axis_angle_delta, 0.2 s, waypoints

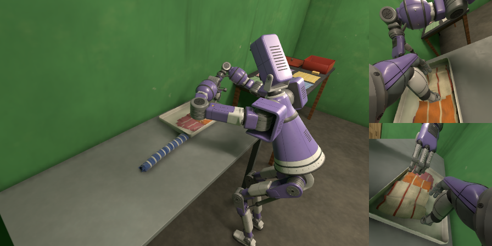R 584 -184 963, 2 13 -99, 11 98 13, 68, tips 15 5 125, 21 88 126, 4 88 125, -12 89 122. L 479 -60 978, 1 -3 -100, -30 95 -3, 66, tips 15 -6 124, 21 -88 125, 4 -88 125, -13 -88 122. Base. Camera -194 1142 1702, 51 -65 -56, -77 -64 5

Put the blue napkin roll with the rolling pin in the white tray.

right position: -1.2 -2.0 0.7; rotation: 0.78 -0.13 -0.62 4.1; gripper: 6.9; thumb: 0.0 0.0 0.0; middle: 0.0 0.1 0.0; ring: 0.0 0.0 0.0
left position: 0.1 5.6 0.8; rotation: -0.08 0.00 1.00 8.5; gripper: 7.0; thumb: 0.0 0.1 0.0; index: 0.0 -0.1 0.0; middle: 0.0 -0.1 0.0; ring: 0.0 -0.2 0.0
base: 0.0 0.0 0.0
